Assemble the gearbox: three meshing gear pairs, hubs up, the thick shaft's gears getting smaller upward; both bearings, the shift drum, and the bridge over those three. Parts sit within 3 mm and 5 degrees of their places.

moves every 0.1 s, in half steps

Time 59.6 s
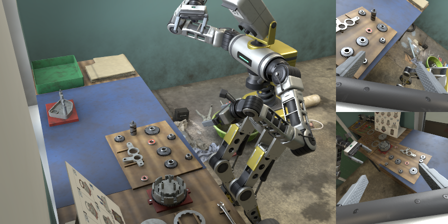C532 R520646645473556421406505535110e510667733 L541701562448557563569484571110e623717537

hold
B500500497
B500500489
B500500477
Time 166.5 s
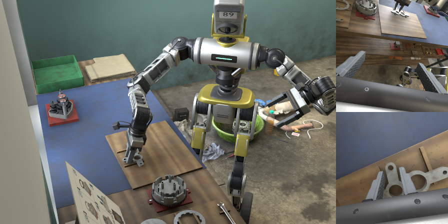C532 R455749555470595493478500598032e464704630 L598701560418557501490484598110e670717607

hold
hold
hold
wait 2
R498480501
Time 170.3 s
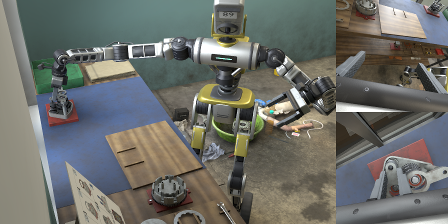C532 R360727646469595496486500599022e439685683 L598701560418557501490484598110e670717607

R500520500
R501520498
R500516500
R500510500
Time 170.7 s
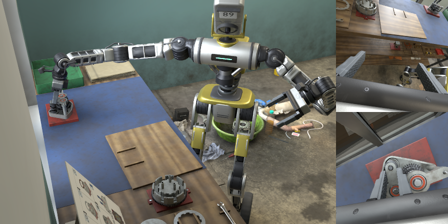C532 R360731646469595496486500599022e439686683 L598701560418557501490484598110e670717607

hold
hold
R500502500500500500510
R500502500500500500508
hold
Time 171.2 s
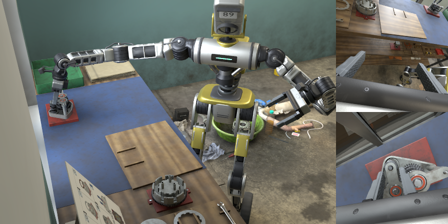C532 R360732646469595496486500599032e439686683 L598701560418557501490484598110e670717607

hold
hold
hold
hold
hold
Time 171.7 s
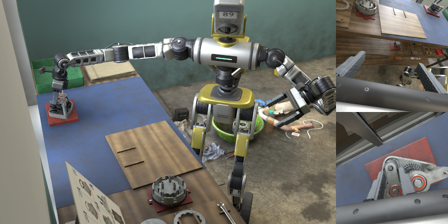C532 R360732646469595496486500599030e439686683 L598701560418557501490484598110e670717607

R500480500
R504456501
R520432503499498502500
R539418508499496502540
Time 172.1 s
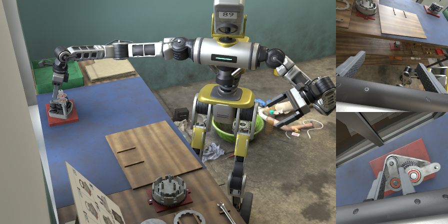C532 R362721646469595495485500599030e439684686 L598701560418557501490484598110e670717607

R564424515499496504500
R586442519
R596460520500498500500
R592470519498498499500e537448580
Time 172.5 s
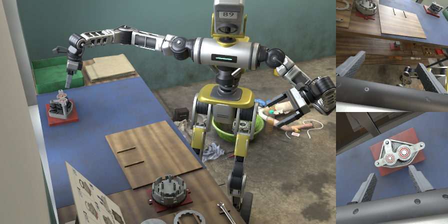C532 R380709650466594495483500599070e444671705 L598701560418557501490484598110e670717607

R571482515498498499500
R545490510
R520496503
R506500500
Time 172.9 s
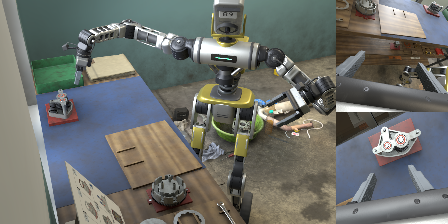C532 R389706652466594494482500598070e448667714 L598701560418557501490484598110e670717607

hold
hold
hold
hold
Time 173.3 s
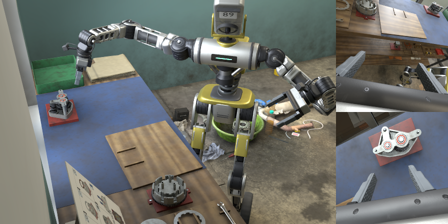C532 R389706652466594494482500598070e448667714 L598701560418557501490484598110e670717607

hold
hold
hold
hold
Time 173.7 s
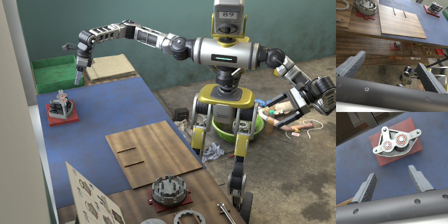C532 R389706652467594494482500598070e448667714 L598701560418557501490484598110e670717607

done
